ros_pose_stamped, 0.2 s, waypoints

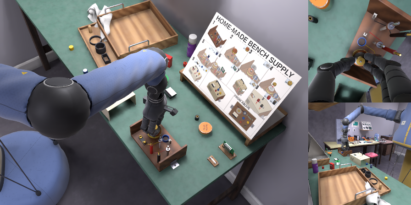R 762 -318 69, -1 0 -100, -69 -72 0, 23, tips 0 -24 177, 15 22 178, -15 22 178. Base. Camera 608 -994 1159, 13 58 -80, 98 -22 0
pose: {position: {x: 0.7622, y: -0.3183, z: 0.0690}, orientation: {x: 0.928, y: -0.373, z: -0.003, w: 0.001}}
gripper: {position: 0.0233}
thumb: {thumb_x: 0.0000, thumb_y: -0.0236, thumb_z: 0.1768}
index: {index_x: 0.0152, index_y: 0.0222, index_z: 0.1778}
middle: {middle_x: -0.0152, middle_y: 0.0222, middle_z: 0.1783}
base: {forward: 0.0000, left: 0.0000, turn_left: 0.000}

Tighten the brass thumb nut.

pose: {position: {x: 0.7612, y: -0.3182, z: 0.0688}, orientation: {x: 0.927, y: -0.375, z: -0.003, w: 0.001}}
gripper: {position: 0.0125}
thumb: {thumb_x: 0.0000, thumb_y: -0.0176, thumb_z: 0.1768}
index: {index_x: 0.0152, index_y: 0.0182, index_z: 0.1778}
middle: {middle_x: -0.0152, middle_y: 0.0162, middle_z: 0.1784}
base: {forward: 0.0003, left: -0.0001, turn_left: 0.000}
